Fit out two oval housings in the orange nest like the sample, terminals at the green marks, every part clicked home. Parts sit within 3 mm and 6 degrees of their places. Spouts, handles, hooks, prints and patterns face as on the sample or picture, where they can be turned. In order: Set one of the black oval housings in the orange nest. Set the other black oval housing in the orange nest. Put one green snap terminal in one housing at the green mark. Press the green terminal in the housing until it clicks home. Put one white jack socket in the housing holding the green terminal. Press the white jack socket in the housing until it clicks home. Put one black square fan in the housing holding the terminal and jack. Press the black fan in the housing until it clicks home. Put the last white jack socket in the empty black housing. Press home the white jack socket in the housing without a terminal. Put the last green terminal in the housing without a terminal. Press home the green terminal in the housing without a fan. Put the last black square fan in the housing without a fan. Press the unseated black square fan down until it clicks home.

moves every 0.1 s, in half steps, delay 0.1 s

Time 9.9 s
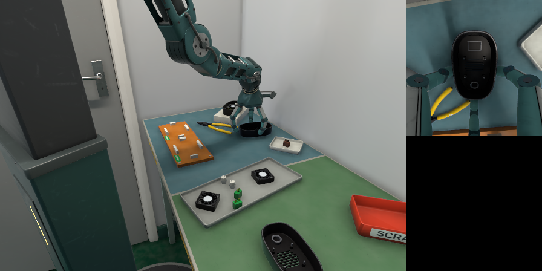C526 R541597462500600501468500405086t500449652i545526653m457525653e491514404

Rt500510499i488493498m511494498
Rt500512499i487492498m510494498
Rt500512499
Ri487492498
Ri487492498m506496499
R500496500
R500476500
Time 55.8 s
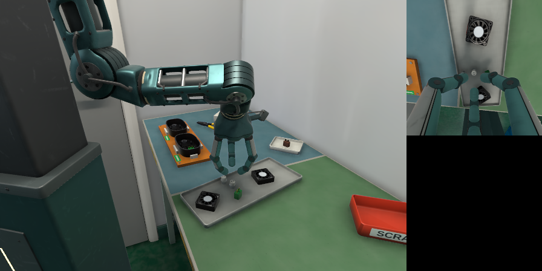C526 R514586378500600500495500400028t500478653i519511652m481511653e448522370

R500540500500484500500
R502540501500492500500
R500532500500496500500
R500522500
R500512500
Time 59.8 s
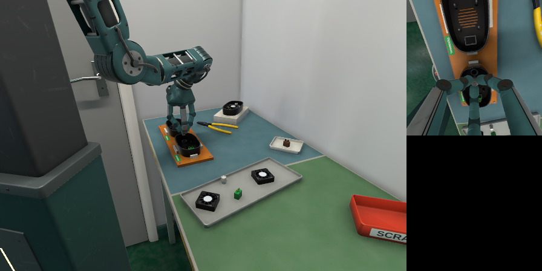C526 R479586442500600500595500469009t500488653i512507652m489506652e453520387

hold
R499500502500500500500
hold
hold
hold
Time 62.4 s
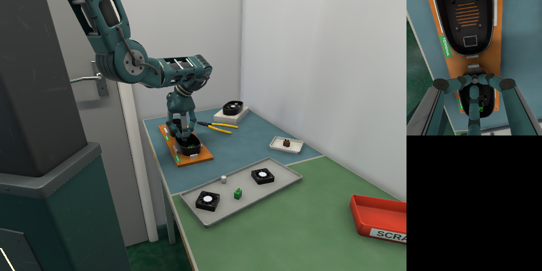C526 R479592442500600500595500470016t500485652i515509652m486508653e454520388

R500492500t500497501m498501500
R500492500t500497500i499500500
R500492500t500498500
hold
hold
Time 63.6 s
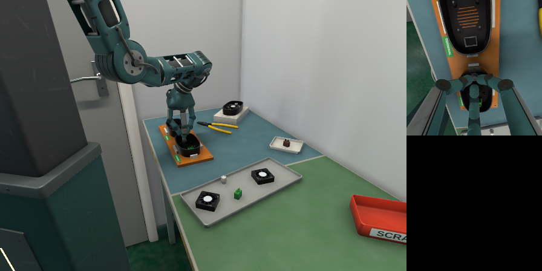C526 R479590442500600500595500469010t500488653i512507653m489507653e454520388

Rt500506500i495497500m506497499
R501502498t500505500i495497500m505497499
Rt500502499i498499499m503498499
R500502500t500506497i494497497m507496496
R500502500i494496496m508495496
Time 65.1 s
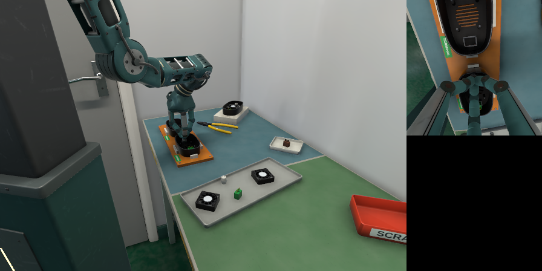C526 R479592442500600501595500470000t500493653i507504653m493504653e454520388

R504530495t500511494i487493492m514492491
R504530495t500512494i486492491m516491491
Rt500513494i485491491m517490490
Rt500514493i484491490m518490489
Ri483490489m519489488
R501526496
R501516498t500510494i487493492m514492491
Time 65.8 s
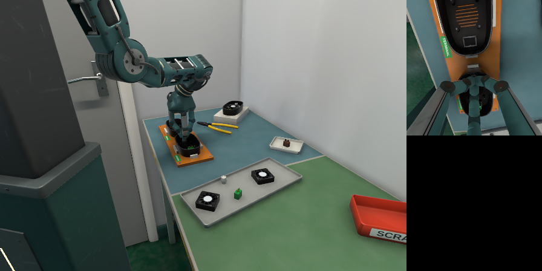C526 R479592442500600501595500470000t500494653i507504653m493504653e455519388

R498504499t500502498i495497497m505497497
R498500499t500496500i501501500m498501500
R498498499t500496500i502501500m497502500
R498494499
R498488499
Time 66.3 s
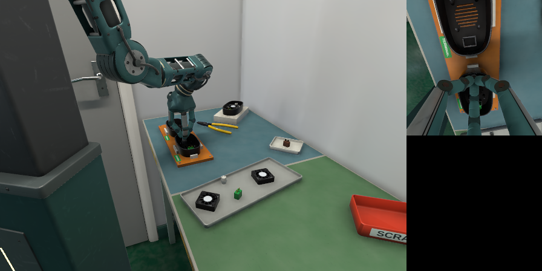C526 R479592442500600500595500469003t500490652i508505653m492505653e454520388

R498468499
R504448495500502500500t500497500i502501500m498501500
R523434479498516499500t500492500i507504500m493504500
R545432455496532499500t500487500i512507500m489507500
R565454429494554498500t500484500i515509500m485508500
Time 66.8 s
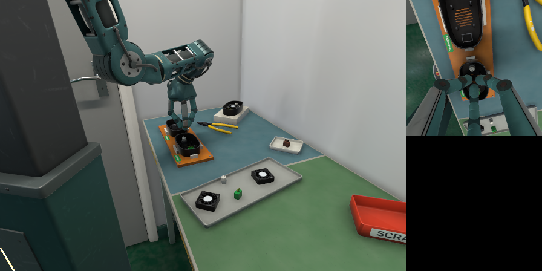C526 R482580439501600499593499463013t500484652i512507652m487507653e453520386

R578480412493570497500t500483500i516509500m484509500
R581498411493580495500t500482500i516510500m484510500
R578500418492582493500i512507500m488507500
R571502424493582491500
R570502428491584490500
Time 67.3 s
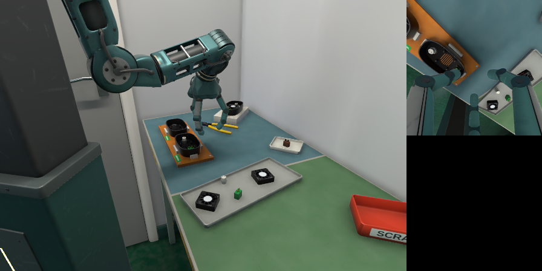C526 R501575418501600493551493414063t500460653i534520653m466520653e451522378

R568502427492584488500
R571502426492582486500
R571506424495582485500
R574510423495582485500
R578516418493582485500
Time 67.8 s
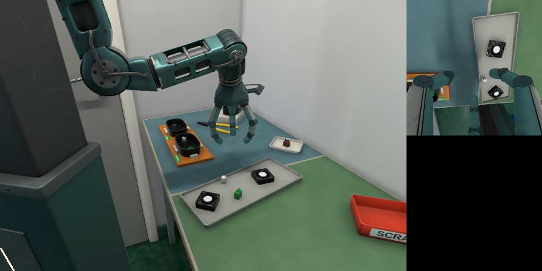C526 R519576399503599486479487403066t500459652i536521652m464521653e450522374

R581520415494578483500
R575528419495564485500
R564534432496546488500
R542536458497526492500
R520534482498510495500
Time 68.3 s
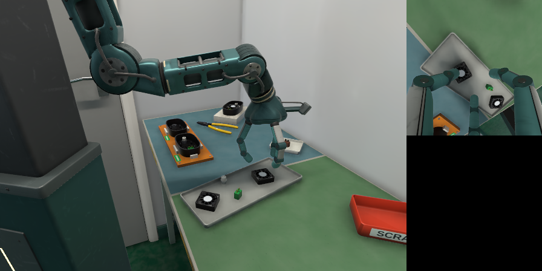C526 R537583379504598481429489430066t500459652i536521652m464521653e456521373

R503522497497502497500
hold
hold
hold
hold
hold
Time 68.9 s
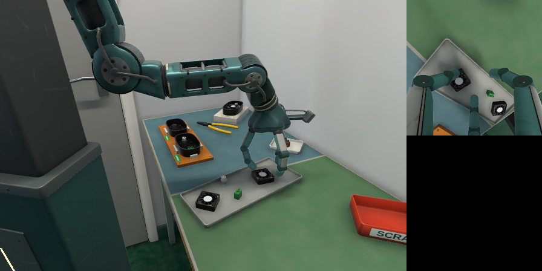C526 R538586378505598479428489432066t500459652i536521652m464521653e457521373

hold
R500516500502500501500
R500534500
R500542500
R502540501
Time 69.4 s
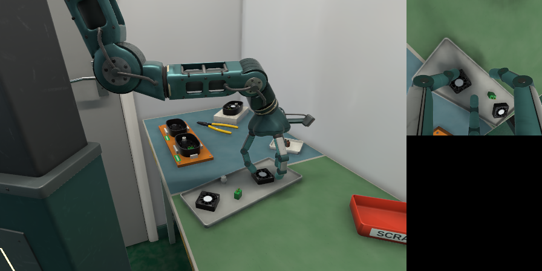C526 R538590378505598480428489432066t500459652i536521652m464521653e458521373

R502534501
R499524502
R497512501
R500504500
hold
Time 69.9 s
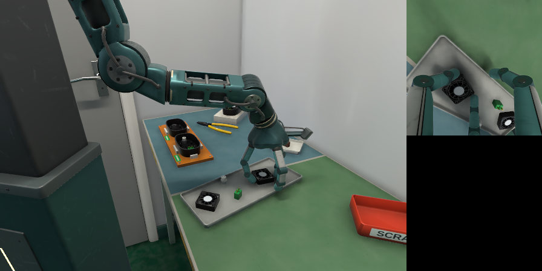C526 R538597378505598480428489432066t500459652i536521652m464521653e460520373

Rt500503500i498499500m503498500
Rt500505500i496497500m505497500
Rt500505500
Rt500505500i496497500m505497500
Rt500505500i496497500m505497500
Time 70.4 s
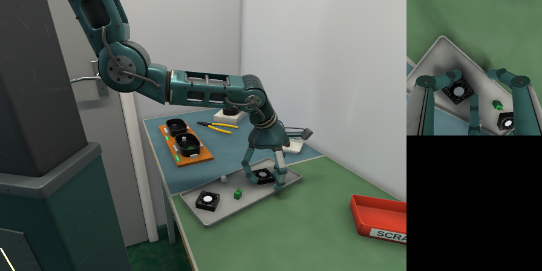C526 R539597378505598480428490432057t500463653i532519652m468518653e460520373

Rt500499500i496498500m501500500
Rt500503499i497498499m504497498
Rt500507498i494497498m509495497
Rt500511497i491495497m513493496
hold
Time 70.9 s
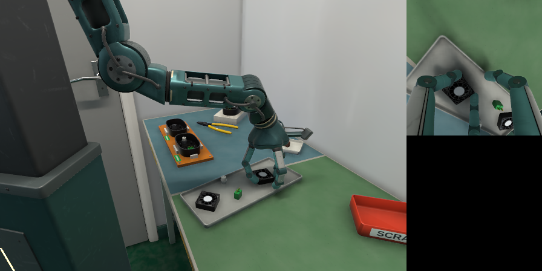C526 R539597378505598480428490432050t500464653i526515651m470517652e460520373

Rt500511497i494497498
Rm512493496
hold
hold
R500476500
R497450501
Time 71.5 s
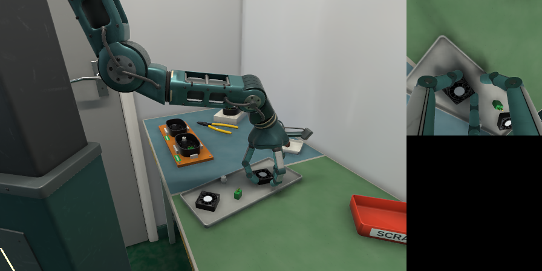C526 R539597378505598480428490432044t500465652i519511649m470517652e460520373

R494424504498492499500
R488414508493478502500
R479432516485456501500
R467462524478438500500
R463482531477426500500
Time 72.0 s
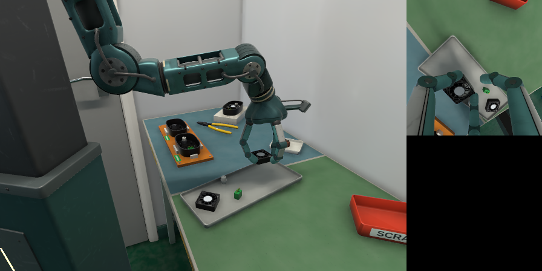C526 R536580380509597476440486422044t500465652i519511649m470517652e455521373

R465490532478424500500
R466492532481424499500
R467494530482424497500
R467494530484422498500
R467496530484422498500
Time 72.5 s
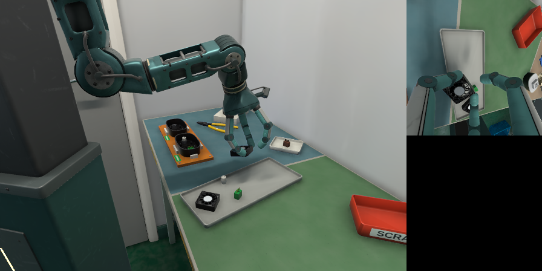C526 R528577388529591470500469405044t500465652i519511649m470517652e447522373

R468496528485422499500
R468496528485422499500
R466498528485422499500
R466498528486422497500
R466498528486424497500
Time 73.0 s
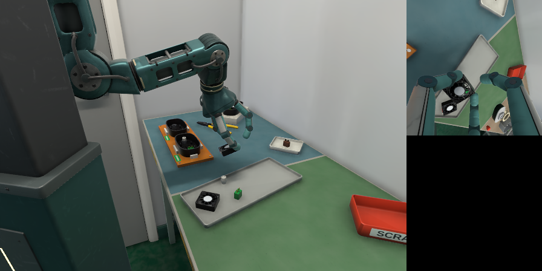C526 R520575396547587486560456433044t500465652i519511649m470517652e440523371

R465498530486422497500
R466500528484422496500
R466500528485422494500
R467500530485424494500
R465502530484424496500
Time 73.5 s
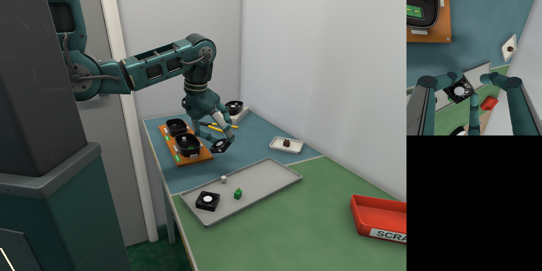C526 R511575404552585510585448492044t500465652i519511649m470517652e436522369

R465502530484422496500
R466500528484422496500
R466500528484422496500
R466502528486422497500
R465502530485422499500
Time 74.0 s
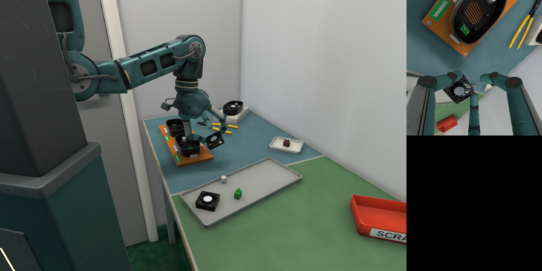C526 R501575412540586532566449555044t500465652i519511649m470517652e435522368

R465502530485422501500
R467504530482422502500
R467506530482424502500
R466508532481424504500
R465508532479424505500
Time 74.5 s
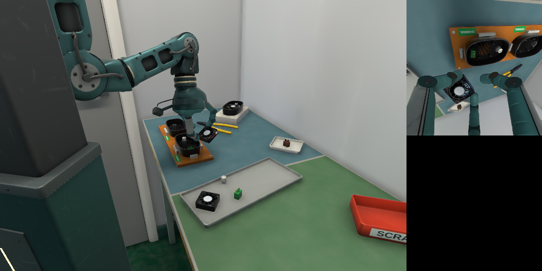C526 R492576420514591538513460591044t500465652i519511649m470517652e438522369

R464508533476424506500
R464508533474426507500
R464510533474428507500
R463510531471430508500
R464518523473440509500
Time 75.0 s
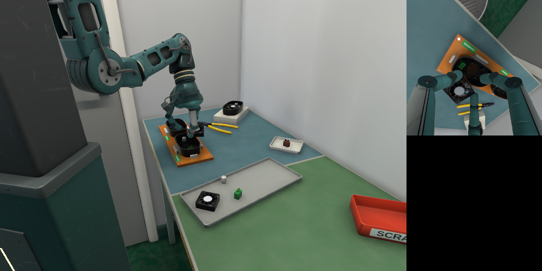C526 R482579428489598518452479585044t500465652i519511649m470517652e444522377

R467524513476452508500
R477530504483472504500
R489528500492488503500
R497520497
hold
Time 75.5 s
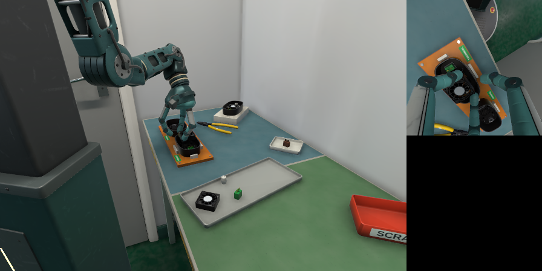C526 R475585430480598494426489566044t500465652i519511649m470517652e446521385

hold
hold
hold
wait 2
R500510500500502500500
R500522500
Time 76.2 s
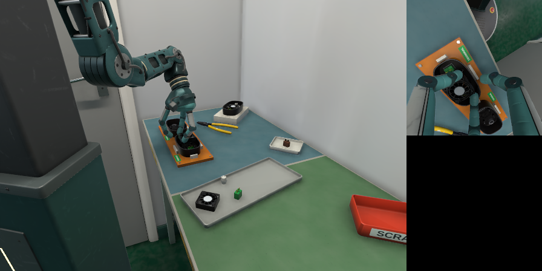C526 R475586430480598494426489566044t500465652i519511649m470517652e446521385

R502524501
R502520501
R500516500
R500514500
hold
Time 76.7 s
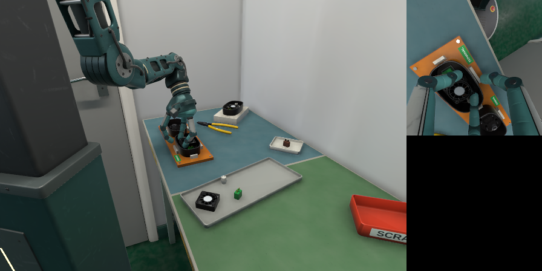C526 R475591430480598494426489567044t500465652i519511649m470517652e447521386

R500502500t500508498m509494497
Rt500503499m503498499
Rt500499500m499500500
Rt500499500i501501500
Rt500498500i502501500m499501500
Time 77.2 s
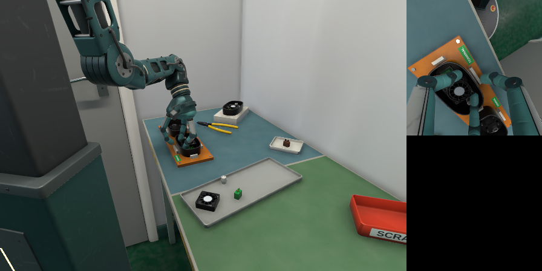C526 R475592430480598494426489567046t500464652i519511649m469518653e447521386

Rt500498500i503502500m498501500
Rt500496500i504502501m496502500
hold
Ri502501500m499501500
hold
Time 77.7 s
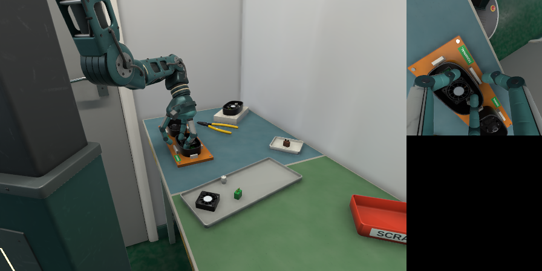C526 R475592430480598494426489567054t500460653i522513649m465520653e447521386

R500498500
R500490500
R502480501
R509480504500500494500t500501500i507504502
R517488506502502488500t500503500i503502503m503498500
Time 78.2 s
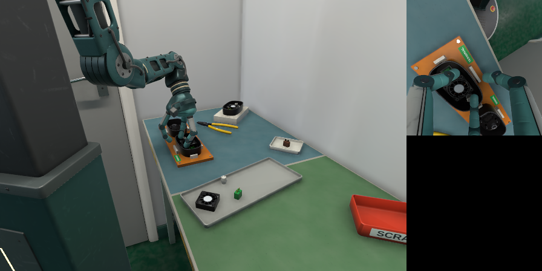C526 R475590430480598494426489567055t500459653i523513649m465520653e447521386

R522496508505500481500t500508500i497499503m508496500
R524500509507500477500t500512500i493496502m511494500
R523502507506500479500t500512500i491495501m511494500
R519502505504500482500t500512500i496497500m511494500
R512500502t500505500i496497500m505497500
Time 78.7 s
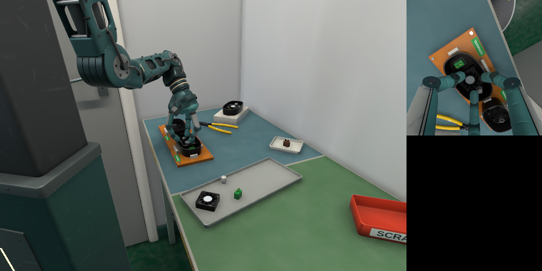C526 R481589432497600499426499567035t500473653i520512653m476514653e445521384

R504500501501500496500t500505500m505497500
Rt500502499i496498498m503498498
Rt500506498i492495497m508496497
R500500500t500504500i497498500m504498500
R504502500t500503501i498499501
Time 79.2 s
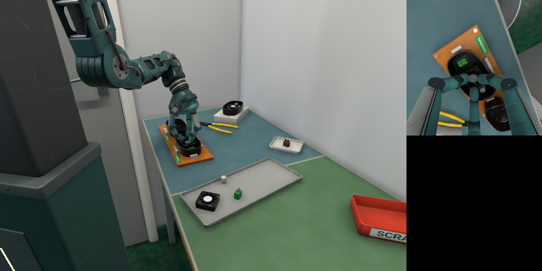C526 R482589432500600500425500567018t500481651i513508651m485509651e445522384

R506502500t500503501i498499501m502499501
R504502500t500504500i497498500m504498500
Rt500505500i496498500
R500502500t500505500i496498500m504498500
R500502500t500505500i496498500m504498500
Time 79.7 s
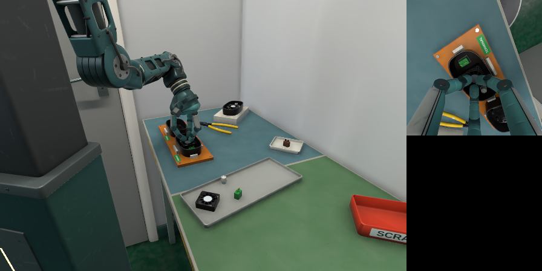C526 R483590432500600500426500567009t500487652i510506652m489506652e445521384

R500504500t500505500i496498500m504498500
R500504500t500505500i496498500m504498500
R500506500t500505500i496498500m504498500
R500508500t500503499i497498499m503498499
R497512501t500505498i494496497m506497497
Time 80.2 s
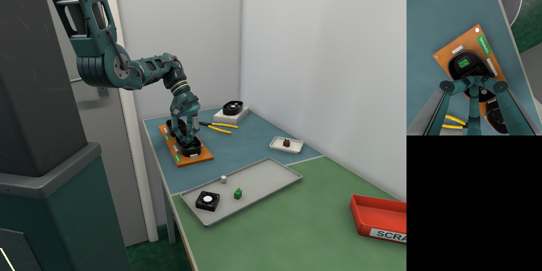C526 R483591432500600500425500567000t500492654i507504654m492504653e445521384

R497516501t500509496i489494494m510494494
R497520501t500516491i480488487m520489487
R497526503t500523485i472484477m527484478
R497528503i473484478
R495530502
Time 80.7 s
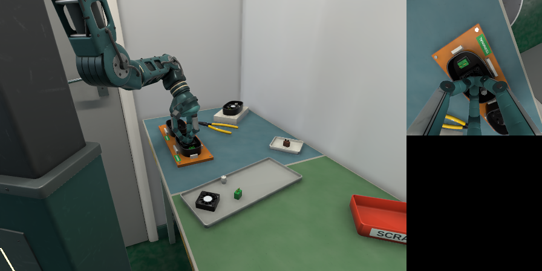C526 R483591432501600500426501567000t500494652i506503652m494503652e446521385

R497530503
hold
hold
R499514502t500521487i474485480m525485480
R502502501t500516491i480489486m519489486
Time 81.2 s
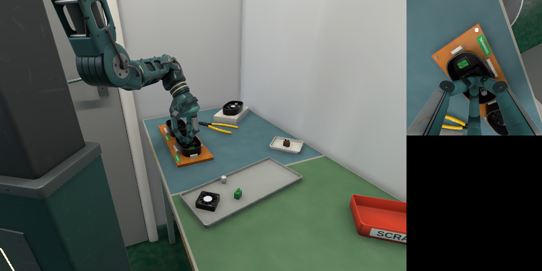C526 R483592432501600500426501567000t500494652i505503652m494503652e446521385

R502500501t500504497i493496495m507496495
R502498501t500496500i503502500m498501500
R499494497t500496500i504502500m497502500
R499486497
R498468499
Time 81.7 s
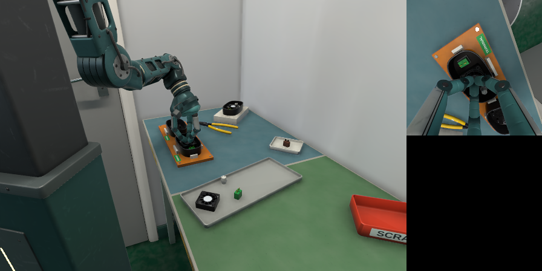C526 R483591432500600500426500567003t500490652i509505652m492505652e445522384

R503450499t500497500i503502500m497502500
R512434479t500492500i507504500m492504500
R526430454500498500500t500489500i509505500m490506500
R541452419500496500500
R555480395500494500500
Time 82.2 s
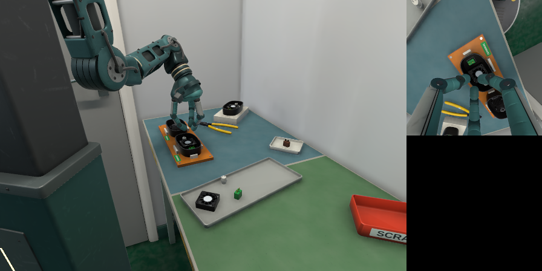C526 R487576426500600500425500566021t500481652i516509652m484509652e444522380

R562498382500494500500
R563504383498494499500
R561512384498494499500
R559522390499494497500
R551534406499496497500
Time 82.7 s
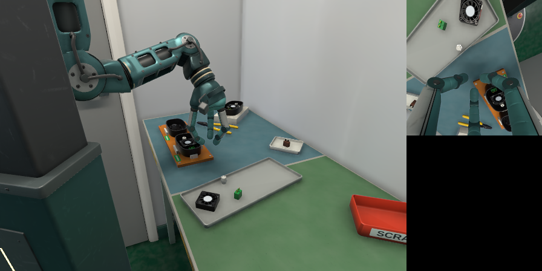C526 R502576397499600500421499562028t500478652i519511652m481511652e437522369

R538542427
R523542457
R511536483
R503522497
hold
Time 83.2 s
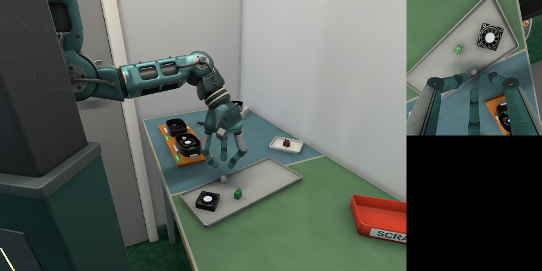C526 R509586384500600500421500561028t500478652i519511652m481511652e434522369

hold
hold
R500500500500498500500
hold
R500500500500500500500
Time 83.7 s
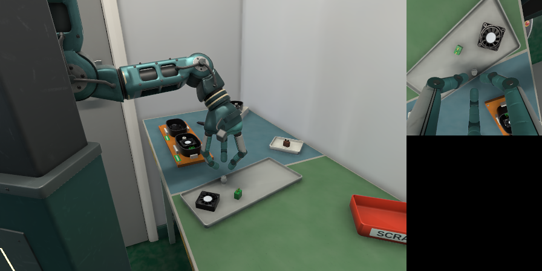C526 R509586384500600500420500560028t500478652i519511652m481511652e434522369

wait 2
R500516500
R498532499
R498542499
R500540500
R500532500
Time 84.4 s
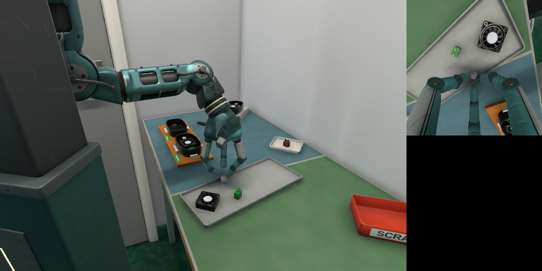C526 R509591384500600500420500560028t500478652i519511652m481511652e435522369

R501522498
R500512500
hold
hold
Rt500502500i498499500m502499500
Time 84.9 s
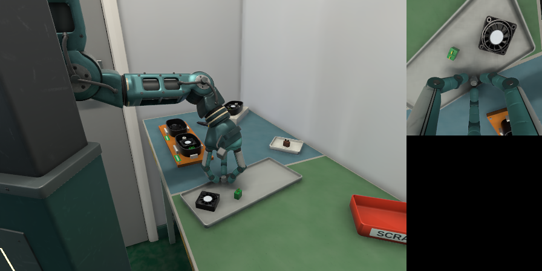C526 R509597384500600500420500560028t500478652i519511652m481511652e436522370

Rt500505500i496498500m504498500
hold
Rt500505500i496498500m504498500
Rt500505500i496498500m504498500
Rt500505500i496498500m504498500
Rt500505500i496498500m504498500
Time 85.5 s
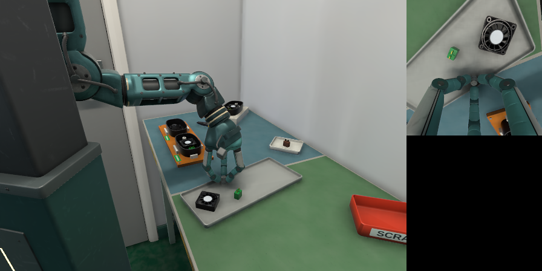C526 R509596384500600500420500560016t500485652i514508652m485508652e436522370

Ri496498500m504498500
Rt500501499i497499499m502499499
Rt500504497i493496496m506496496
Rt500507496i490494494m510494494
Ri491495494
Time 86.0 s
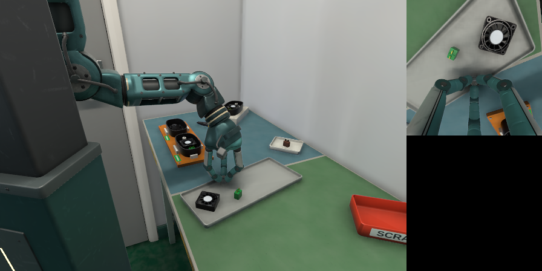C526 R509596384500600500420500560010t500487652i511507653m488507652e436522370

Rm509495495
Ri492495495
hold
R500496500
R500476500
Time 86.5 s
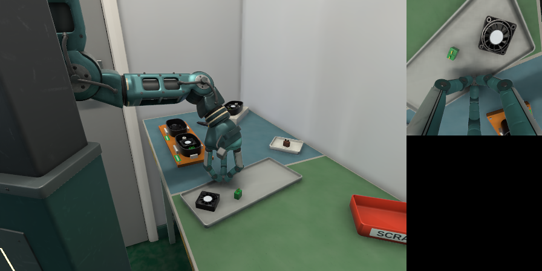C526 R509596384500600500420500560009t500488652i511506652m488507652e436522370

R499454504500498500500
R490436522500492500500
R479430545500484500500
R467444577500472500500
R456466601500460500500
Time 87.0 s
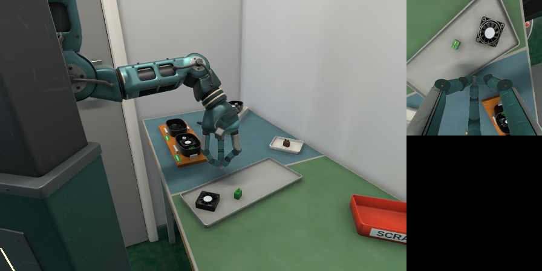C526 R507584388501600500417501556009t500488652i511506652m488507652e433522368

R451484614499450502500
R450492616501444503500
R450496616501438503500
R450498616502434501500
R449500618502432501500
